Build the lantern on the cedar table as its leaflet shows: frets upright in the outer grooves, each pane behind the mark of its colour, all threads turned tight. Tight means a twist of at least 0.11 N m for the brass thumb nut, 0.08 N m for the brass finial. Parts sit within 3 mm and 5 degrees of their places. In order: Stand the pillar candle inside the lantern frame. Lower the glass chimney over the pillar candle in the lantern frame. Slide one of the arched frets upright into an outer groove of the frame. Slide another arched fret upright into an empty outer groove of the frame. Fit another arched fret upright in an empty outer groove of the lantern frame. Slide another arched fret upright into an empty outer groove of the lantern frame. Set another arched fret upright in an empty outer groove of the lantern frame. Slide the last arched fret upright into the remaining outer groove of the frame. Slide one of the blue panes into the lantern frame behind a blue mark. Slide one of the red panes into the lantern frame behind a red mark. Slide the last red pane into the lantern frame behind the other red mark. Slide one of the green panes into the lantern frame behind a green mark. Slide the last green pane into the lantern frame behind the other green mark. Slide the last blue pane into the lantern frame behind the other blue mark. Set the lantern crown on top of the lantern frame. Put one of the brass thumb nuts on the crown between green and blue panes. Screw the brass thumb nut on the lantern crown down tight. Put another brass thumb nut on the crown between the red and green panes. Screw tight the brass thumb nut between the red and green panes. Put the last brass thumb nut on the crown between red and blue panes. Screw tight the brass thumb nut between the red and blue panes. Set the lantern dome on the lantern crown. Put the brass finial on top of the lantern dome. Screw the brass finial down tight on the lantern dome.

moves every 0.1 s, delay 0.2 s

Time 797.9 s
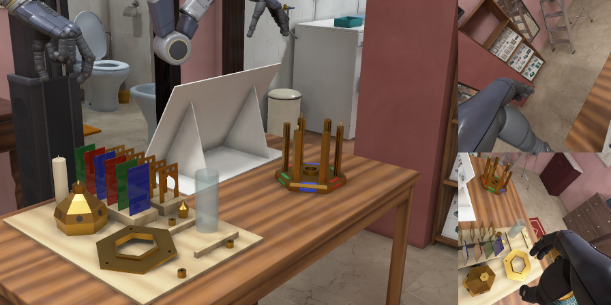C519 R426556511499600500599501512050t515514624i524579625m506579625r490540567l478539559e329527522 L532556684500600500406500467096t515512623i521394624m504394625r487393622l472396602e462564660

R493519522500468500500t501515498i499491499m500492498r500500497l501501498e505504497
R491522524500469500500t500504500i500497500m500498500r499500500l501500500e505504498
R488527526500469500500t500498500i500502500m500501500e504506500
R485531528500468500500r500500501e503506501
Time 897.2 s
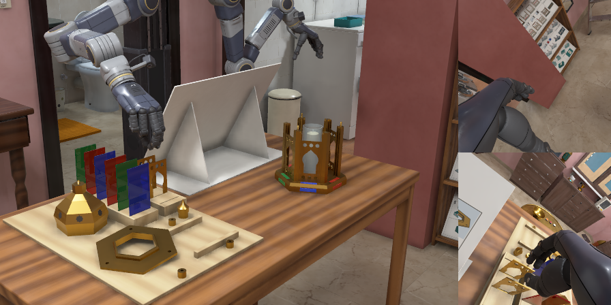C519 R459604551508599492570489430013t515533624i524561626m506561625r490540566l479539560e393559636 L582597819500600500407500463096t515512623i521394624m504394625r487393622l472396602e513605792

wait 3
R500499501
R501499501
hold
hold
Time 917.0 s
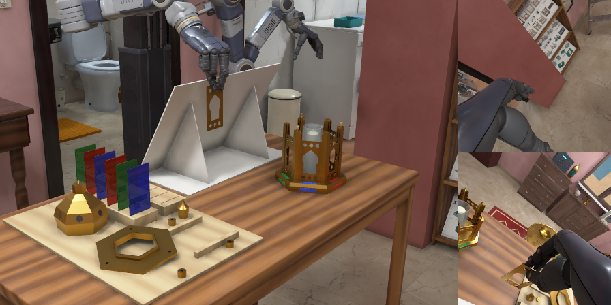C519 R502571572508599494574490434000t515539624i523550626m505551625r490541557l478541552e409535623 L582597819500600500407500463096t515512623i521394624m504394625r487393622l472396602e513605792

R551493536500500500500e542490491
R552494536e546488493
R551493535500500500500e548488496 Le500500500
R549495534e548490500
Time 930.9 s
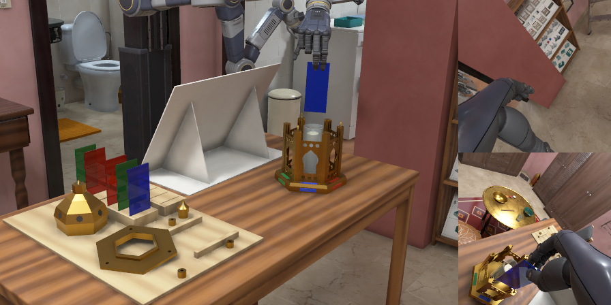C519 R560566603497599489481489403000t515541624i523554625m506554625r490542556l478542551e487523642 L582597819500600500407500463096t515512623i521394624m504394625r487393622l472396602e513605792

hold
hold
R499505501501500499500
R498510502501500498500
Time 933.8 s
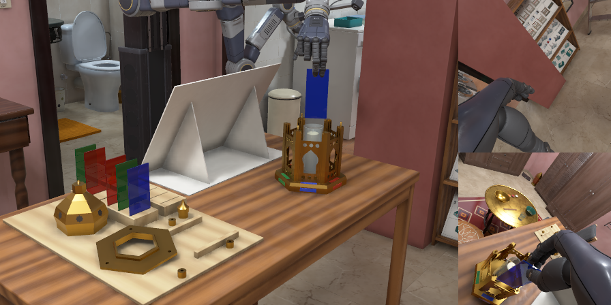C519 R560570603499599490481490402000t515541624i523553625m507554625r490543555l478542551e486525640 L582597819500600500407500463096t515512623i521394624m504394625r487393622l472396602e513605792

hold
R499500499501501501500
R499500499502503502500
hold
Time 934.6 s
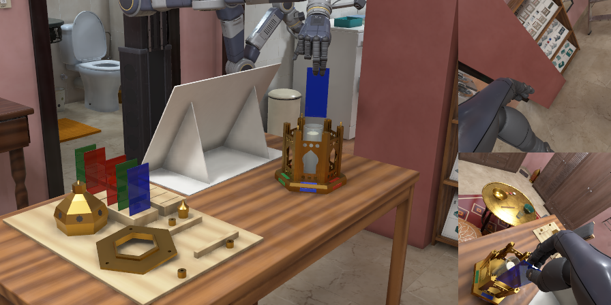C519 R560570603498600491478491403000t515541624i523553625m507554625r490543555l478542551e488525642 L582597819500600500407500463096t515512623i521394624m504394625r487393622l472396602e513605792

R498499500
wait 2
R498500500
hold
R498502500
R498503500
R498503500
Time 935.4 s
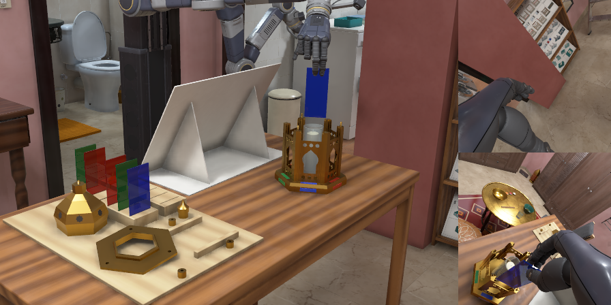C519 R559570603498600491478491403000t515541624i523553625m507554625r490543555l478542551e488525642 L582597819500600500407500463096t515512623i521394624m504394625r487393622l472396602e513605792

hold
hold
hold
R498512501e501504500
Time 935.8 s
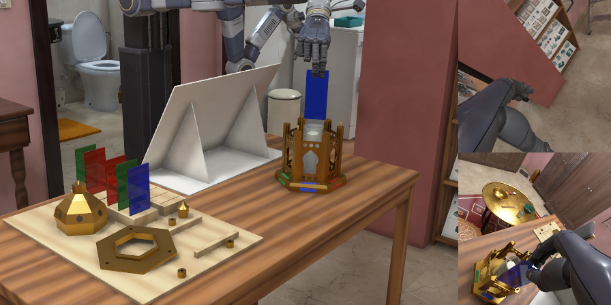C519 R559571603498600491478491403000t515541624i523553625m507554625r490543555l478542551e487526642 L582597819500600500407500463096t515512623i521394624m504394625r487393622l472396602e513605792

R499527501e500511500
R499540500e500520500
R499546500e503524502
R498547500e502524503
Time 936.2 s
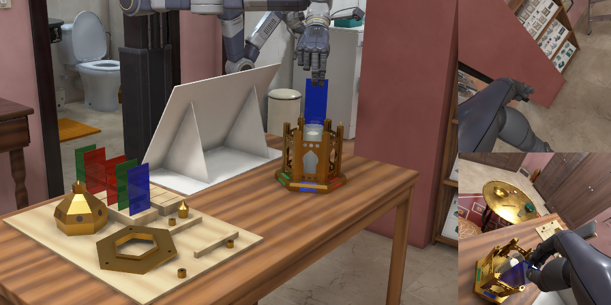C519 R560581603498600491478491403000t515541624i523553625m507554625r490543555l478542551e488530642 L582597819500600500407500463096t515512623i521394624m504394625r487393622l472396602e513604791

R498543501e504523505
R499532501e503517506
R499521501
R499510501t503515494m499493497
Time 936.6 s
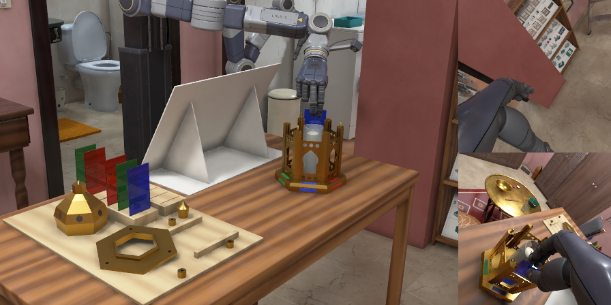C519 R559600603497600491478491403000t515541624i523553625m507554625r490543555l478542551e488540643 L582597819500600500407500463096t515512623i521394624m504394625r487393622l472396602e513605791

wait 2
Rt502511496i499494498m499495498
Rt500504499i500498499m500498499
Rt500499500i500501500m500501500
Rt500498500i500502500m500502500
Rt500497500i500503500m500503500
Rt500496500i500504500m500504500
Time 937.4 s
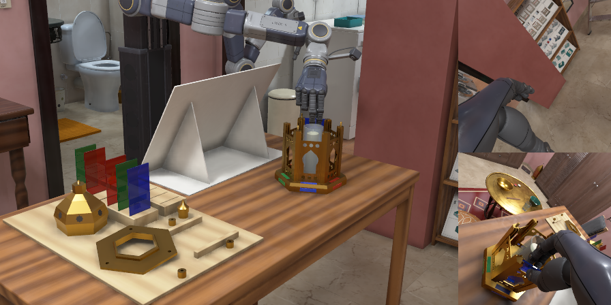C519 R559603603498600491478491403001t515540624i524555625m507556625r490543555l478542551e489541644 L582597819500600500407500463096t515512623i521394624m504394625r487393622l472396602e513605792

R498499500t500495500i500504500m500504500r500498504l500498503
Rt500496500r500499503l500499503
Rt500497500i500502500r500498507l501498506
Rr500499504l500499502
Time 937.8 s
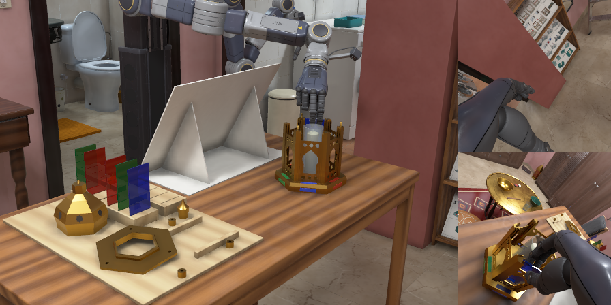C519 R560602604498600491479491403010t515535624i524560625m507560625r490542557l478541552e489541644 L582597819500600500407500462096t515512623i521394624m504394625r487393622l472396602e513605792

Rl501498504
Rr500500502
R498496501
R498484501r500500502l500500502
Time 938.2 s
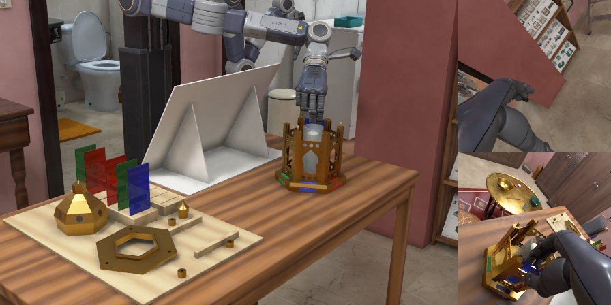C519 R560602603498600491478491403013t515533624i524561625m507561625r490540563l479539557e489541644 L582597819500600500407500463096t515512623i521394624m504394625r487393622l472396602e513605792

R498470500r500500502
R498453500r500500502
R497442499
R491439493500498500500e491467492
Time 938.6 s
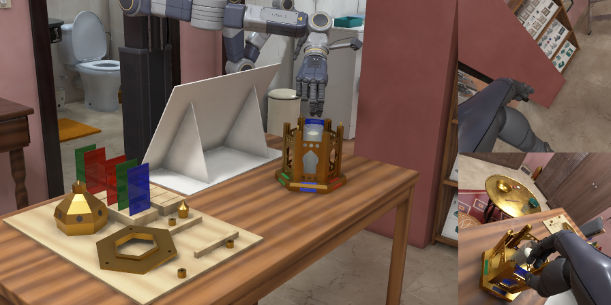C519 R559590604498600491478491403013t515533624i524561625m507561625r490540565l478539559e488535642 L582597819500600500407500463096t515512623i521394624m504394625r487393622l472396602e513605792

R482444486500495500500
R468462473500490500500
R456481462500487500500
R450494455500485500500e436496465
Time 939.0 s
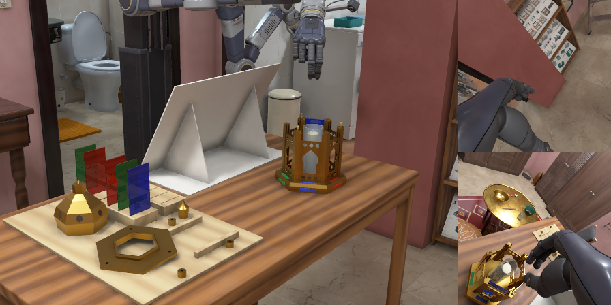C519 R553568598498600490486490401013t515533624i524561625m507561625r490540566l478539559e478523634 L582597819500600500407500463096t515512623i521394624m504394625r487393622l472396602e513605792

R449500456500484500500e435499472
R449503458500484500500e436501480
R449505460500484500500e438507486
R447506462500485500500e438510492
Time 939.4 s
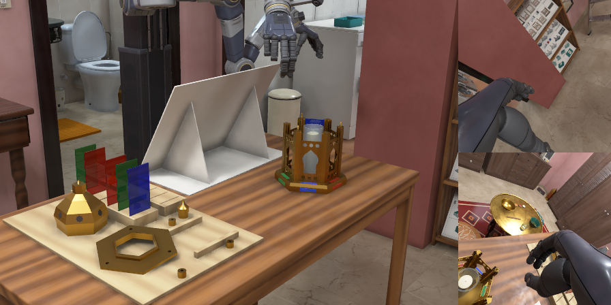C519 R531567578501599490510490401013t515533624i524561625m507561625r490540566l478539559e449522621 L582597819500600500407500463096t515512623i521394624m504394625r487393622l472396602e513605792

R446509465500485499500e442510497
R444512467500485499500
R443514470500486500500
R443517473500486500500e453520510
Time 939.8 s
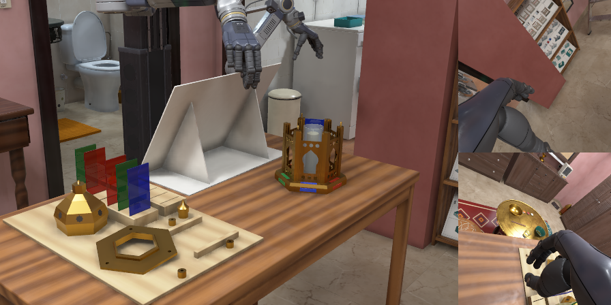C519 R508571562504599490532490406013t515533624i524561625m507561625r490540566l478539559e423527620 L582597819500600500407500463096t515512623i521394624m504394625r487393622l472396602e513605792

R443519476500487500500e458519512
R442521479499487500500e461522515
R442522481499487500500e467525516
R441523481500487500500e474523515
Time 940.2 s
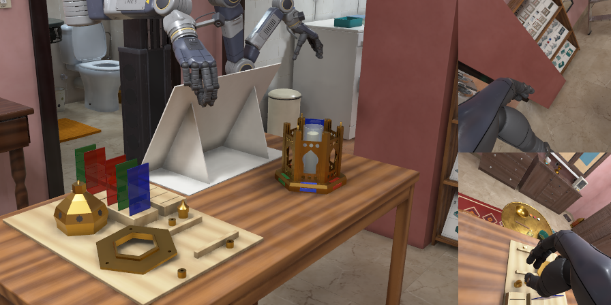C519 R483579551505599491550489414013t515533624i524561625m507561625r490540566l478539559e404536625 L582597819500600500407500463096t515512623i521394624m504394625r487393622l472396602e513605792

R441523481500487500500
R442523481500487500500
R444524482500488500500
R452530485499489500500
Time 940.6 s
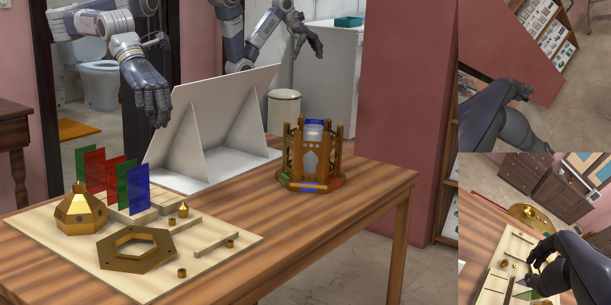C519 R458589542508599492565489425013t515533624i524561625m507561625r490540566l478539559e395547631 L582597819500600500407500463096t515512623i521394624m504394625r487393622l472396602e513605792

R463534489499491500500
R480532495
R494525499e506507499
R500513501e503502500
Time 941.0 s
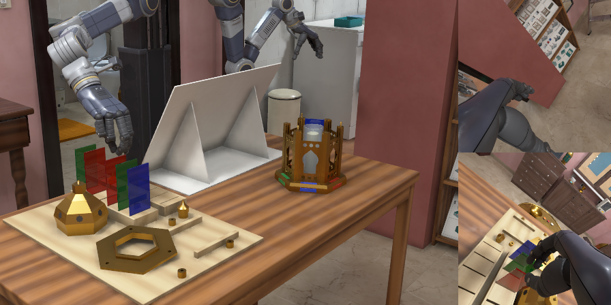C519 R442603537510599493574488433013t515533624i524561625m507561625r490540566l478539559e399555631 L582596818500600500407500463096t515512623i521394624m504394625r487393622l472396602e513605792

hold
hold
hold
R500499501
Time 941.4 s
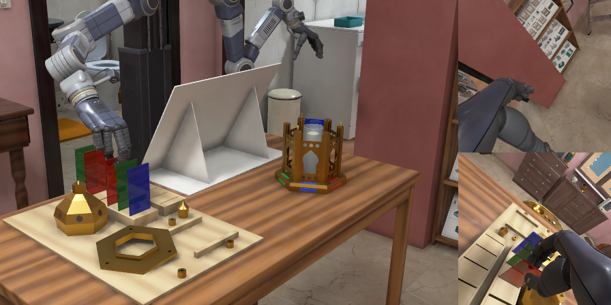C519 R442607537509599493574488434013t515533624i524561625m507561625r490540566l478539559e399555631 L582597819500600500407500463096t515512623i521394624m504394625r487393622l472396602e513604791

hold
R501499502
R501498502
hold
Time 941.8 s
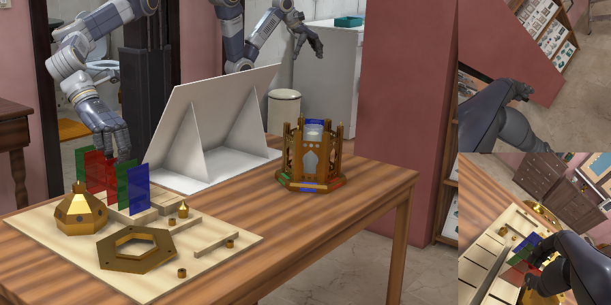C519 R442607537509599493574488434013t515533624i524561625m507561625r490540566l478539559e399555631 L582597819500600500407500463096t515512623i521394624m504394625r487393622l472396602e513604791

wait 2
Rt500503501i500495500m500495500
hold
Rt500504500i500495500m500494500
Rt500506500i500495500m500494500
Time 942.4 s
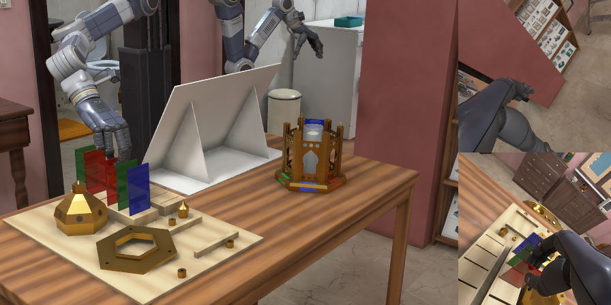C519 R442607537509599493574489434008t515535625i524558625m507558626r490540566l478539559e399555631 L582597819500600500407500463096t515512623i521394624m504394625r487393622l472396602e513604791

Rt500506500i500495500m500494500
Ri500495500
R500495501t501505498i499498499m499497498
R500487501t501511495i498496497m499495496r500500498l501501498
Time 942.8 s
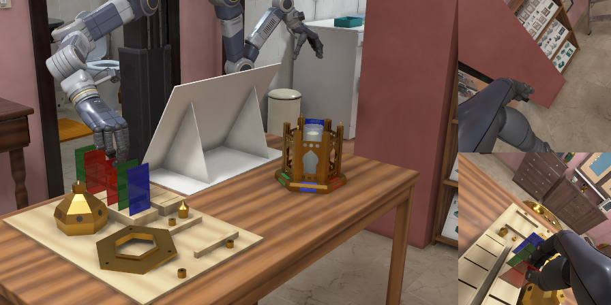C519 R442607537509599493574488434000t515538626i524553626m507553627r490540566l478539559e399555631 L582597819500600500407500463096t515512623i521394624m504394625r487393622l472396602e513604791

R500472501t502518492i498494496m499492495r500500497
R499455501i498493497l501501497
R501443503r500500497e493473495
R504438505i498492497r500500497l500500498e493467496
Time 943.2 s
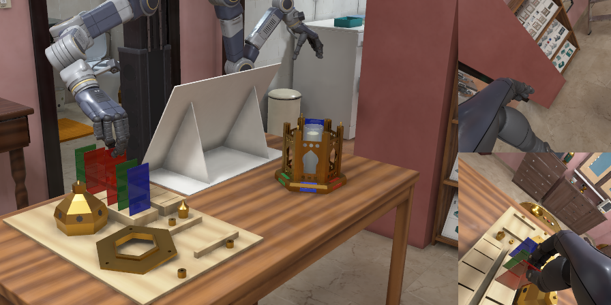C519 R442596537509599493574488434000t515540624i523553625m506553625r490540563l479540557e397551630 L582596818500600500407500463096t515512623i521394624m504394625r487393622l472396602e513604791

R515444511l500500498
R532457520r500500497l500500498
R545472527
R551482531m499491496r500501497l500501498e499488499
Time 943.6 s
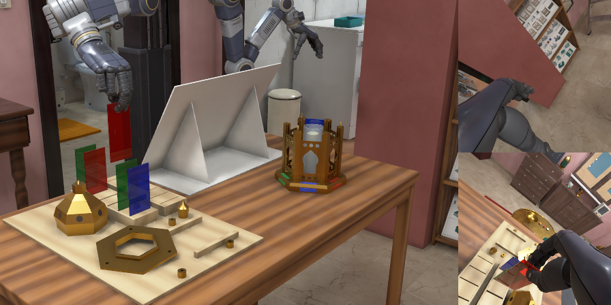C519 R450573542509599493574488434000t515540624i523553625m507553625r491540560l479540555e394539630 L581596819500600500407500462096t515512623i521394624m504394625r487393622l472396602e513605791

R553487533500499500500e503488497
R553488534e507487495
R553488534r499501498l500501498
R553489533
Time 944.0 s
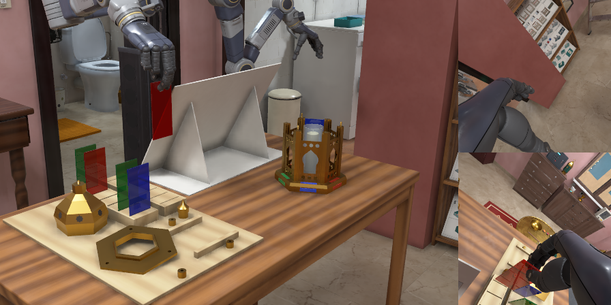C519 R472566555508599493574489434000t515540624i523553625m506552625r491541558l479541553e395534629 L582596819500600500407500463096t515512623i521394624m504394625r487393622l472396602e513605792

R553489533501500500500e520486490
R553489533e525482489
R553489533e529483489
R553490533e533487489
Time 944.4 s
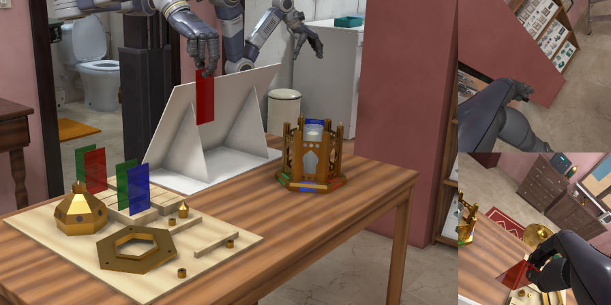C519 R496562569508599493574489434000t515540624i523553625m506552625r490542556l478542551e403528625 L582597819500600500407500463096t515512623i521394624m504394625r487393622l472396602e513605791

R553490533500499499500e537486490
R553490533e540485492
R553491533e545491493
R553490533e549502494
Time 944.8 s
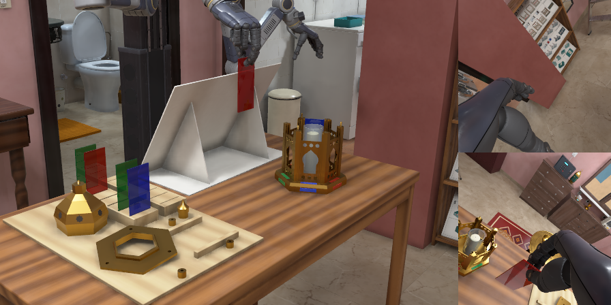C519 R519558583509599494575489435000t515540624i523553625m506552625r490542556l478542551e419521621 L582597819500600500407500463096t515512623i521394624m504394625r487393622l472396602e513605791

R550498532e548504497
R545511529e543505500
R532521521e531507501
R515525510
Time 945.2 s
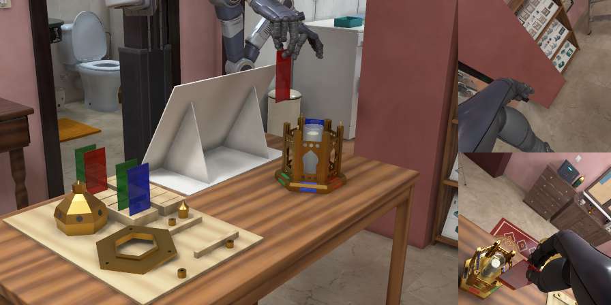C519 R542558596509599494575489435000t515540624i523553625m506552625r490542556l478542551e439522620 L582597819500600500407500463096t515512623i521394624m504394625r487393622l472396602e513605791

R503519503t501516494i499493497r500501500
R499509501
hold
hold
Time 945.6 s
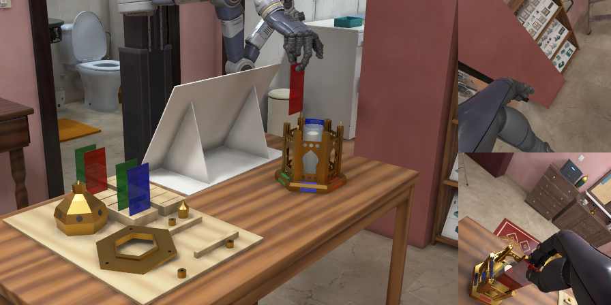C519 R546566599509599494575489435000t515540624i524553625m506552626r490542556l478542551e442526619 L582597819500600500407500463096t515512623i521394624m504394625r487393622l472396602e513605791

hold
hold
hold
R497500500
hold
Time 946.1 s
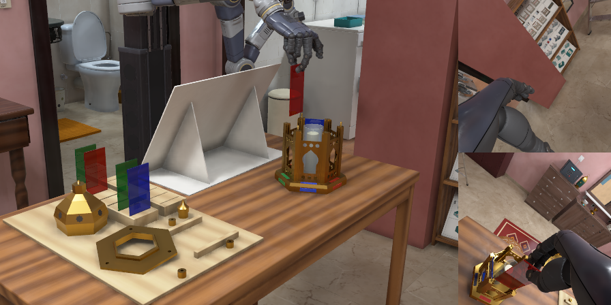C519 R546566599509599494575489435000t515540624i524553625m506552626r490543556l478542551e442526619 L582597819500600500407500463096t515512623i521394624m504394625r487393622l472396602e513605791

hold
hold
R500502501499499501500
R501504501497499502500
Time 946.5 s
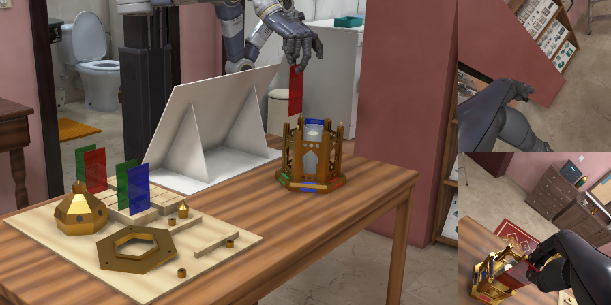C519 R545567599509599494575489435000t515540624i524553625m506552626r490543556l478542551e442526619 L582597819500600500407500463096t515512623i521394624m504394625r487393622l472396602e513605791

R500506501
R499506501
hold
hold
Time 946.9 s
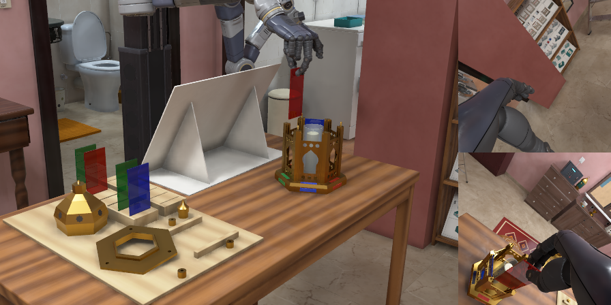C519 R546569599507599491576489436000t515540624i524553625m506552626r490543556l478542551e443527619 L582597819500600500407500463096t515512623i521394624m504394625r487393622l472396602e513605791

Rt500516494i499494498m499491495
hold
hold
R499500501
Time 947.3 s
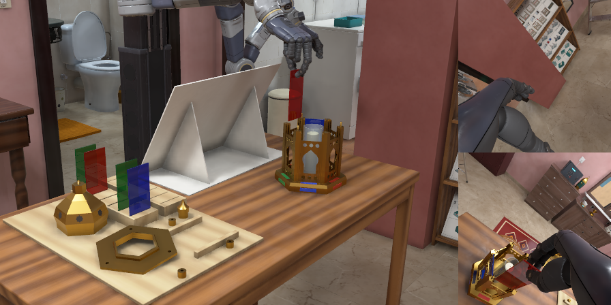C519 R546570599507599491576489436000t515540624i524553625m506552625r490543556l478542551e443527619 L582597819500600500407500463096t515512623i521394624m504394625r487393622l472396602e513605791

hold
R499501501
hold
R499502501
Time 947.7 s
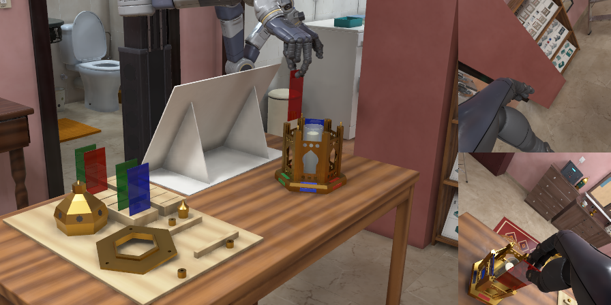C519 R546570599507599491576489436000t515539624i524553625m506552625r490543556l478542551e443527619 L582597819500600500407500463096t515512623i521394624m504394625r487393622l472396602e513605791

R499503500
R499502500
hold
hold
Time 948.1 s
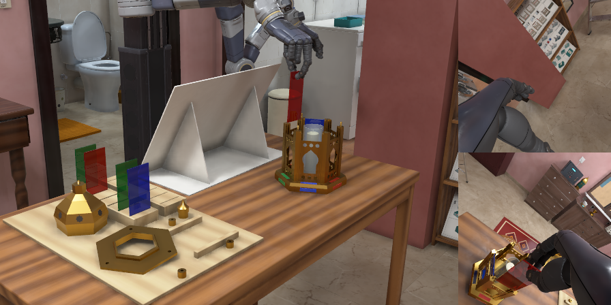C519 R546571599507599491576489436000t515540624i524553625m506552625r490543556l478542551e443528619 L582597819500600500407500463096t515512623i521394624m504394625r487393622l472396602e513605791

R499499500
R499497500
R498496500501499498500
R498495500502498497500
hold
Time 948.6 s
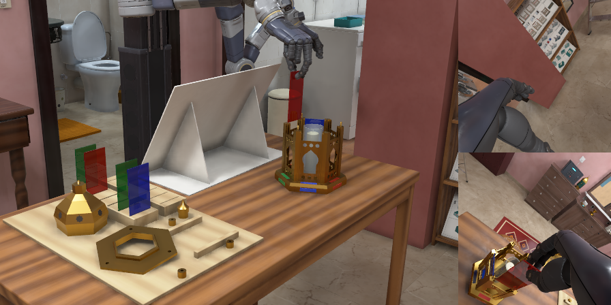C519 R546570599508599492576489436000t515539624i524553625m506552625r490543556l478542551e442528619 L582597819500600500407500463096t515512623i521394624m504394625r487393622l472396602e513605791

hold
hold
hold
hold
R499500501
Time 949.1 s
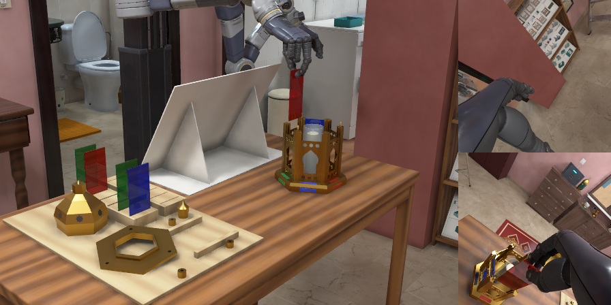C519 R546570599510599493577488437000t515539624i524553625m506552625r490543556l478542551e441528619 L582597819500600500407500463096t515512623i521394624m504394625r487393622l472396602e513605791

R499501501
R499503501
R499504501
R499503501e500500500
Re500499500
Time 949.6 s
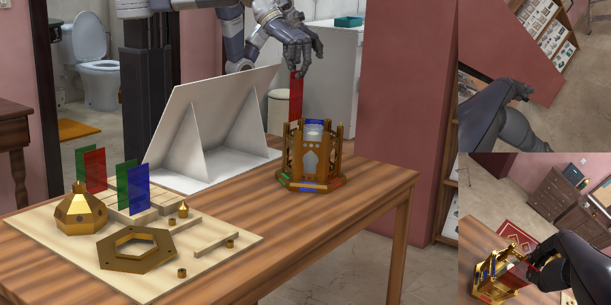C519 R546571599510599493577488437000t515539624i524553625m506552625r490543556l478542551e441529619 L582597819500600500407500463096t515512623i521394624m504394625r487393622l472396602e513605791

hold
hold
R499512500
R499527500501501500500e500513500
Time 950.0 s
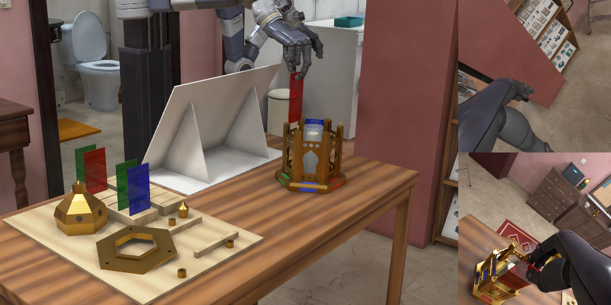C519 R546571599510599493577488437000t515539624i524553625m506552625r490543556l478542551e441529619 L582597819500600500407500463096t515512623i521394624m504394625r487393622l472396602e512604791

R499540500e500519500 Le503502501
R499544500e501524501
R499546501e501525502
R499544501e502523502 Le500501501
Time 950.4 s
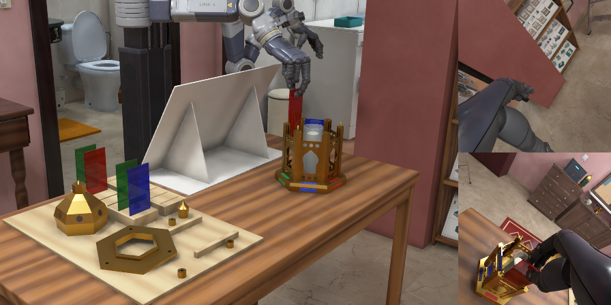C519 R546587599509599494576489436000t514539624i524553625m506552625r490543556l478542551e441537619 L582597819500600500407500463096t515512623i521394624m504394625r487393622l472396602e513604791

R499533501e502517502
R500521501e502512502
R500509501e501504501
Re501503501
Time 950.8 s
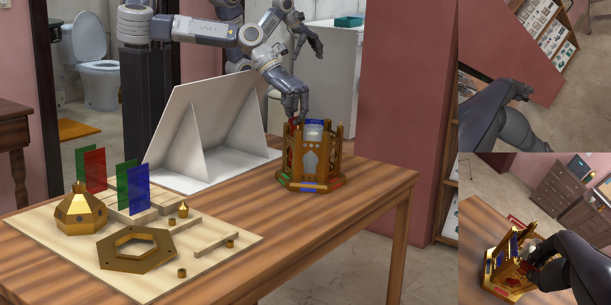C519 R546602599509599494576489436000t514539624i524553625m506552625r490543556l478542551e442544620 L582597819500600500407500462096t515512623i521394624m504394625r487393622l472396602e513605791

Rt502516494i498493497
R499499501
Rt501512495i498495498m499493496
Rt500504499i500499500m500498499
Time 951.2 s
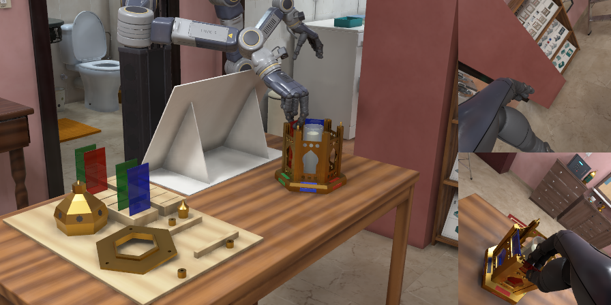C519 R546603599510599494576489436000t515539624i524553625m506552625r490543556l478542551e442545620 L582597819500600500407500463096t515512623i521394624m504394625r487393622l472396602e513604791

Rt500499500i500501500m500501500
Rt500498500i501502500m500502500
Rt500497500i500504500m500503500
Rt500496500i500504500m500504500
Rt500495500i500506500m500507500r500500503l500498504
Rt501497500i500504500r500499504l500499503
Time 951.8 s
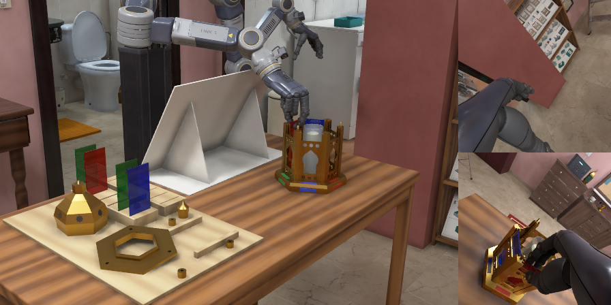C519 R546603599510599494576489436005t514536624i524557625m506556625r490543556l478542551e442545620 L582597819500600500407500463096t515512623i521394624m504394625r487393622l472396602e513604791

Rr500498507l501498506
Rr500499504l501499504
Rr500501504l500500503
R499499500r500500502l500500502
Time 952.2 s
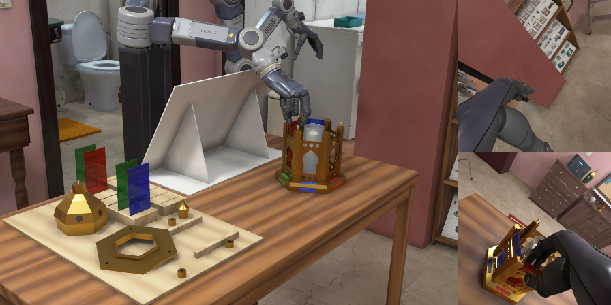C519 R546603599510599494576489436013t515533624i524561625m506561625r490541562l479539557e442545620 L582597819500600500407500463096t515512623i521394624m504394625r487393622l472396602e513604791

R499496500r500500502l500500502
R498485501
R498471501r500499501e498483497
R499455500r500499501e499476497
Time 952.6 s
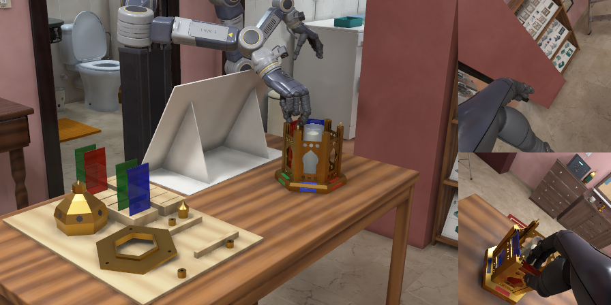C519 R546600599510599494576489436013t515533624i524561625m506561625r490541565l478539559e442544620 L582597819500600500407500463096t515512623i521394624m504394625r487393622l472396602e513604791

R497444499e498472498
R487442493e489471498 Le499499500
R475451484e478475499
R462468474e468488500 Le502502502
